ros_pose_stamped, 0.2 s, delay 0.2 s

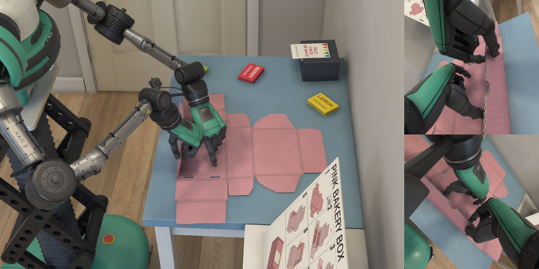R 416 -78 910, -24 -6 -97, 93 26 -24, 0, tips 16 36 123, 16 56 124, 7 45 63, -10 43 56, -22 42 51. L 472 -15 865, 1 0 -100, -52 85 -1, 61, tips 14 6 124, 15 -97 125, 6 -44 69, -10 -41 61, -22 -40 55. Base. Camera 623 -1271 2080, -9 73 -67, 100 8 -5
right_pose: {position: {x: 0.4161, y: -0.0782, z: 0.9098}, orientation: {x: -0.599, y: -0.791, z: 0.097, w: 0.075}}
right_gripper: {position: 0.0000}
right_thumb: {thumb_x: 0.0160, thumb_y: 0.0356, thumb_z: 0.1233}
right_index: {index_x: 0.0165, index_y: 0.0558, index_z: 0.1238}
right_middle: {middle_x: 0.0069, middle_y: 0.0448, middle_z: 0.0629}
right_ring: {ring_x: -0.0099, ring_y: 0.0427, ring_z: 0.0558}
right_little: {little_x: -0.0221, little_y: 0.0418, little_z: 0.0510}
left_pose: {position: {x: 0.4721, y: -0.0155, z: 0.8652}, orientation: {x: -0.272, y: 0.962, z: -0.003, w: 0.002}}
left_gripper: {position: 0.0610}
left_thumb: {thumb_x: 0.0145, thumb_y: 0.0057, thumb_z: 0.1239}
left_index: {index_x: 0.0150, index_y: -0.0968, index_z: 0.1250}
left_middle: {middle_x: 0.0061, middle_y: -0.0438, middle_z: 0.0687}
left_ring: {ring_x: -0.0103, ring_y: -0.0410, ring_z: 0.0608}
left_little: {little_x: -0.0217, little_y: -0.0402, little_z: 0.0553}
base: {forward: 0.0000, left: 0.0000, turn_left: 0.000}

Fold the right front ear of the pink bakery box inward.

right_pose: {position: {x: 0.4115, y: -0.0789, z: 0.9088}, orientation: {x: -0.602, y: -0.795, z: 0.061, w: 0.047}}
right_gripper: {position: 0.0003}
right_thumb: {thumb_x: 0.0166, thumb_y: 0.0439, thumb_z: 0.1213}
right_index: {index_x: 0.0171, index_y: 0.0502, index_z: 0.1223}
right_middle: {middle_x: 0.0069, middle_y: 0.0443, middle_z: 0.0633}
right_ring: {ring_x: -0.0099, ring_y: 0.0428, ring_z: 0.0557}
right_little: {little_x: -0.0217, little_y: 0.0415, little_z: 0.0513}
left_pose: {position: {x: 0.4697, y: -0.0108, z: 0.8449}, orientation: {x: -0.272, y: 0.962, z: 0.002, w: -0.001}}
left_gripper: {position: 0.0454}
left_thumb: {thumb_x: 0.0148, thumb_y: 0.0012, thumb_z: 0.1249}
left_index: {index_x: 0.0149, index_y: -0.0953, index_z: 0.1260}
left_middle: {middle_x: 0.0061, middle_y: -0.0438, middle_z: 0.0715}
left_ring: {ring_x: -0.0103, ring_y: -0.0410, ring_z: 0.0631}
left_little: {little_x: -0.0207, little_y: -0.0392, little_z: 0.0567}
